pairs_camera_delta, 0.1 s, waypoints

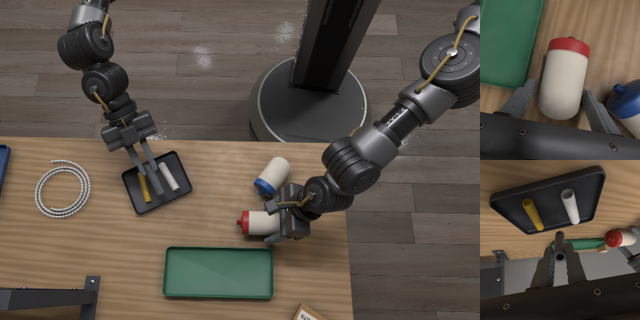R -213 17 861, 32 86 41, 90 -41 14, 17. L 71 150 877, -47 41 78, 2 -88 47, 70. Camera 903, 0 -33 -94

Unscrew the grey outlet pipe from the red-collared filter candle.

R: position x=+0 y=+0 z=+2 rotation rx=-0.1 ry=+0.0 rz=+0.1 grip=-17 | L: position x=+0 y=-1 z=+0 rotation rx=+0.0 ry=+0.0 rz=+0.1
